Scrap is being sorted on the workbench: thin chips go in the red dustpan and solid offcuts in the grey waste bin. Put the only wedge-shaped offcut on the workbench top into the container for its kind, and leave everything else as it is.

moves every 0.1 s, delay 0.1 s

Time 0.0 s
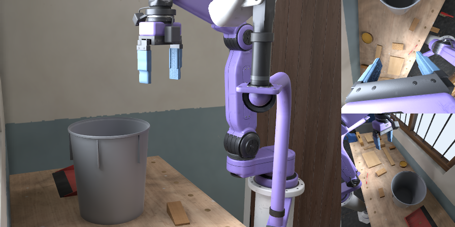C512 R492524475500600500565500576094e543499505

hold
R499507501502500501500
R498518503505501501500
R497530504508502502500
R496540505510503503500
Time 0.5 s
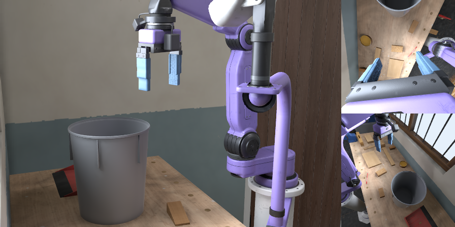C512 R491532476498600507566496575094e545499506

R497546506512504504500
R498549507512505505500
R500550507510506505500
R503550507509507505500
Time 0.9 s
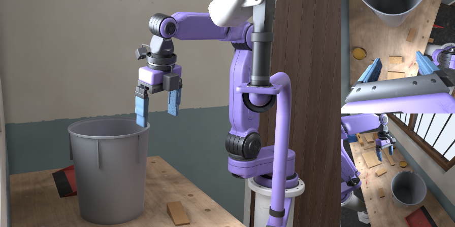C512 R490554479493597525572488568094e548499506

R506550508508508505500
R508549510507510505500
R510548512505511506500
R512547515503512506500e495500499
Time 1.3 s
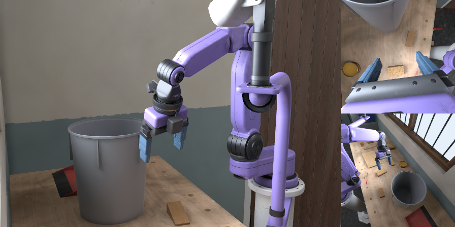C512 R493576483490593537582487555094e547499503

R513545519502512506500e491500502
R513543523502513506500e491501500
R513540525501512506500
R512535525500510505500
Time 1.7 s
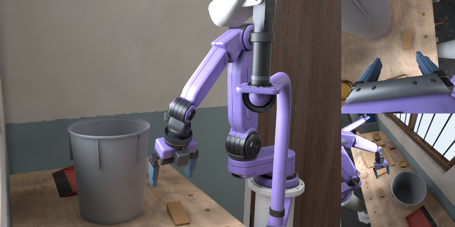C512 R499596493488590541592494539094e543499503

R509527521499507503500
R505517515499504502500
R503512511500503501500e489501505
R503511511500503501500e484502510
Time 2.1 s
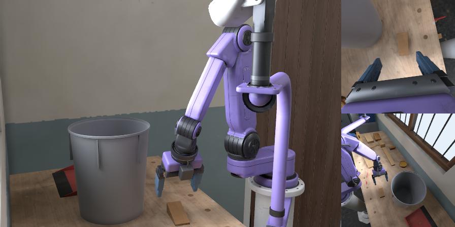C512 R502605500488590542595498531094e539500503

R503512512500502501500e484503512
R503512514500502501500e485504512
R502514517e486505511
R502515518500501500500e487505509
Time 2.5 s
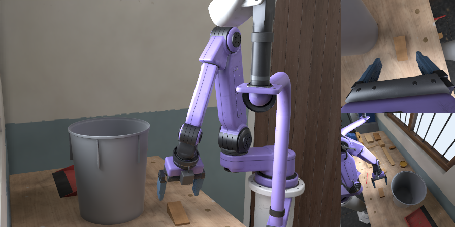C512 R503611507488590542596500528094e532501508

R503513516500501500500e491505507
R502509512e495504505
R501505506
hold
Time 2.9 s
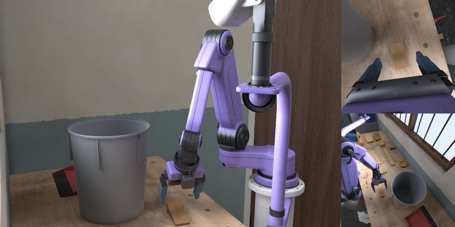C512 R504616512488590543596500527094e529503510

hold
R499501501
R498509504
R498517508
R498522509e484513493
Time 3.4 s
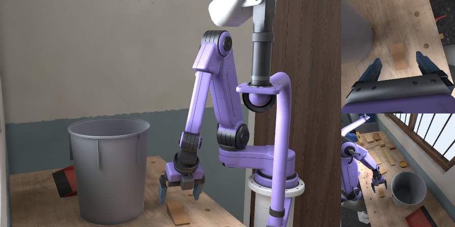C512 R503618514488590543596500527094e525505507

R497522509e485516496
R498519509e488514497
R498515507499500500460e492511499
R498510504499500500460e496508501
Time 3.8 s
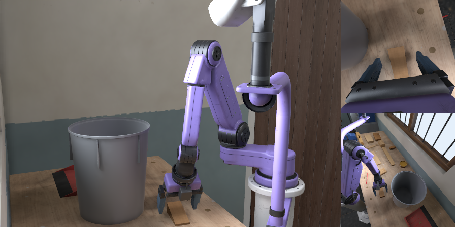C512 R503628518488590543596500527094e520511506

R499505502500500500460e499505501
R500502501
hold
hold
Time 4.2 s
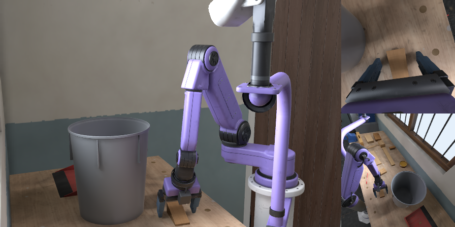C512 R502630519488590542596500527094e519513506

R500500500500500500460
R500500500500500500460
R500500500500500500460
R500500500500500500460
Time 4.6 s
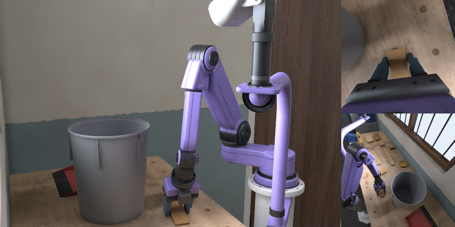C512 R502630519488590542596500527043e519513506

R500500500500500500490
R500500500500500500490
R500498500500500500490
R500492500
R501483499499500501500e515489517
R502472498497499501500e528482532
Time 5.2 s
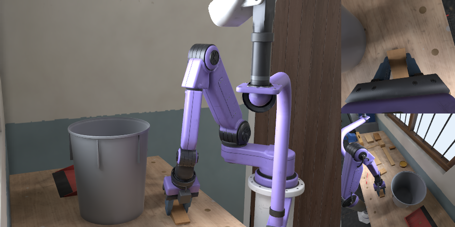C512 R502627518488590542596500527043e523510510

R503462498495498502500e537478543
R504455499494498503500e543479552
R504451500492498503500e547483557
R504449501490497503500
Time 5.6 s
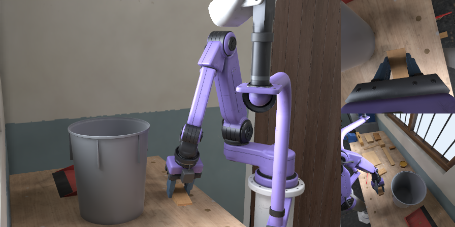C512 R504609518483593534595506530043e541501532

R503449502490496504500
R501450502490496505500
R499449502489495505500
R496448503489494506500
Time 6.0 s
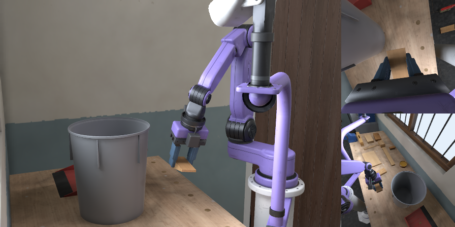C512 R505586518476595517593518533043e561499554

R493449504489494506500
R487450504490494506500
R480452504491493507500
R471459504493493507500
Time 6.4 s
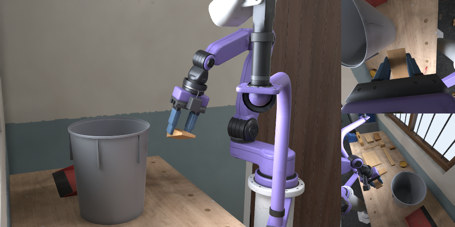C512 R501564520466594498587532538043e574502562

R461466504496492506500
R454477504500492505500
R450486504503493505500
R448494503504493505500
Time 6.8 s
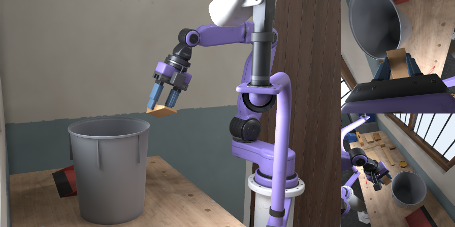C512 R483551521460591490579540547043e565499554

R448499503504493504500
R449502503504493503500
R453503503505494503500
R460504503504495503500
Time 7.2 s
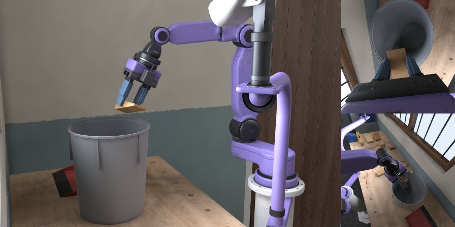C512 R460550523457590491571540557043e547500547

R467504502503495503500
R475503501502496503500
R482502501
R490500500500499501500
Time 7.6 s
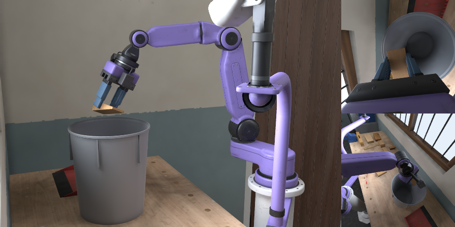C512 R447552524454588491566540563043e538501545

R497500500
hold
hold
R501510501501500498500
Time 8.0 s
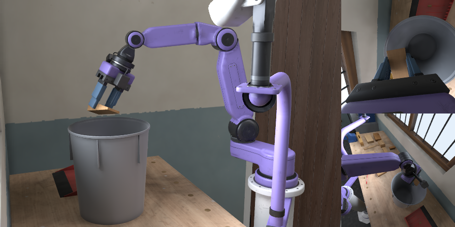C512 R445552524454588491565541564043e537501545

R501522501503500497500
R501533502504500496500
R501542503505500495500
R501546504506500494500
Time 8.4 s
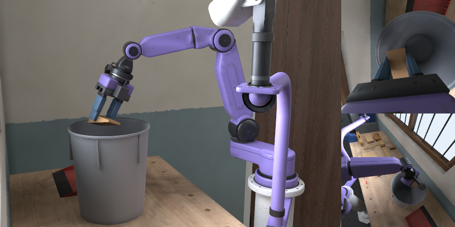C512 R446566525459591496568533566043e534503543

R501547503506500494500
R501547503505500495500e481511496
R501546504505500495500
R501546504506500495500
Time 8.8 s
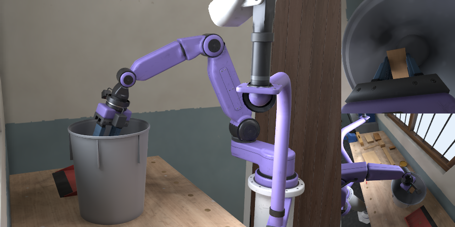C512 R446587527467594504570521568043e525507541

R501546503506500495500
R501545503505500495500
R501544504505500496500
R500541504505500496500
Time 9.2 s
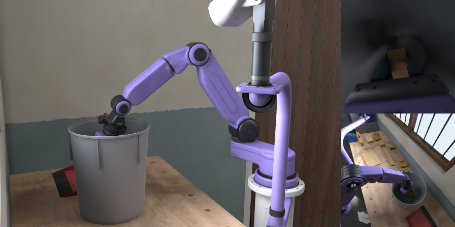C512 R446608528474596513571510570043e514514537

R500536503504500497500
R500530502503500498500
R500525502503500498500
R500520502503500498500
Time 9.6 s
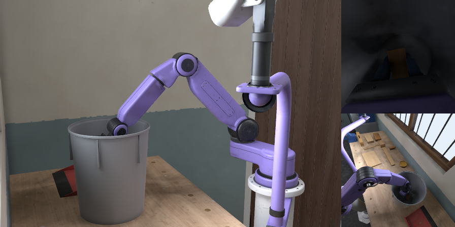C512 R446622530479596518571503570043e506521534

R500516501502500498500
R500510501
R500506501
hold
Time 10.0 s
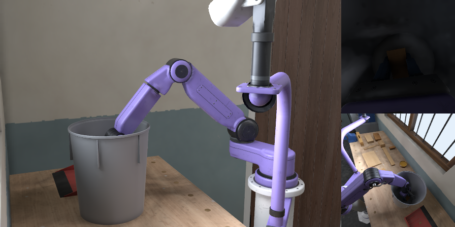C512 R446627530480596520571500570043e503524532

hold
hold
R500499500501500500540
R500499500501500500540
R500498499500500500540
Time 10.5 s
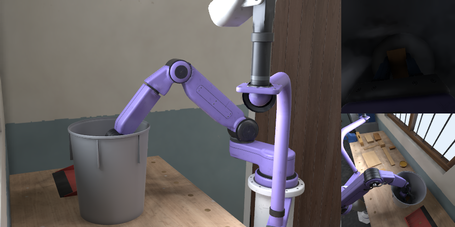C512 R446627530480596521571500570048e503524532

R500497500499500500530
R501492500
R500486499499500501500
R500477498497500502500
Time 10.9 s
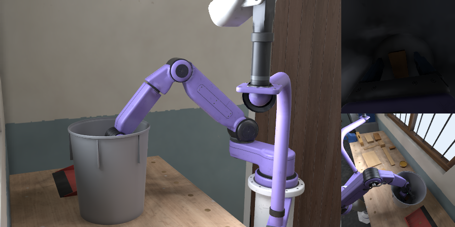C512 R446624530480596520571501570094e505522533

R500469497496500503500
R499460497495500504500
R500453496495500504500e528481512
R500451496494500504500
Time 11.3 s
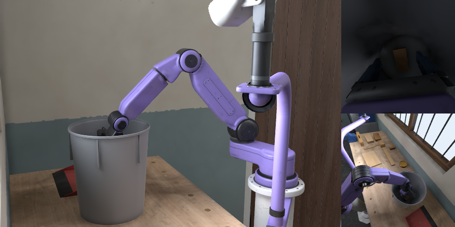C512 R446609529475596513571509570094e515513537

R500450496494500505500
R500450496495500505500
R500451496495500505500
R501451496494500505500
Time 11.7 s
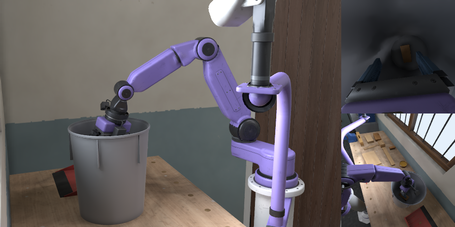C512 R446586527468594505570520569094e527506541

R501450497495500505500
R501450497495500505500
R502451497495500504500
R503453497496500504500
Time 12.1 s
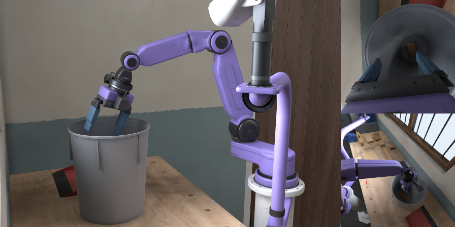C512 R447564525460592497568531566094e535502544

R503456498497500504500
R503463498497500503500
R502470498497500502500
R502477499498500502500
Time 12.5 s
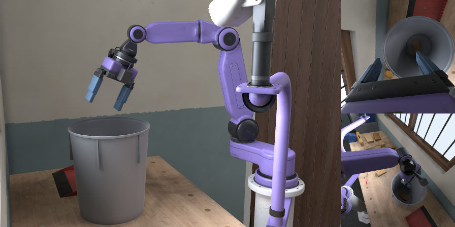C512 R449545524456589493566538565094e539501545

R502483499499500502500
R501492500
R500498500
hold
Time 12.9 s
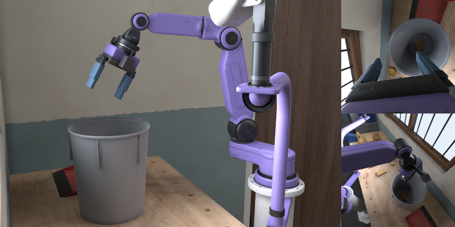C512 R449539524454588491565540564094e540501545

hold
hold
hold
hold
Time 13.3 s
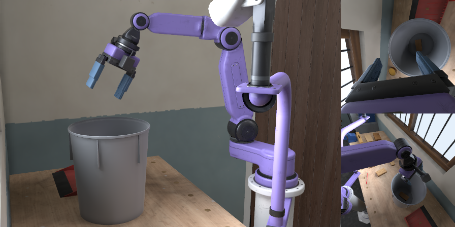C512 R449539524454588491565540564094e540501545

hold
hold
hold
hold
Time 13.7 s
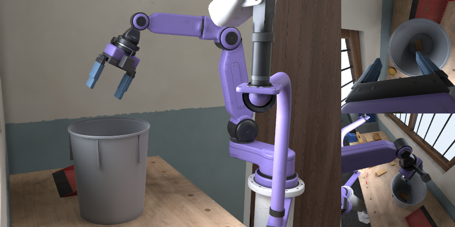C512 R449539524454588491565540564094e540501545

done
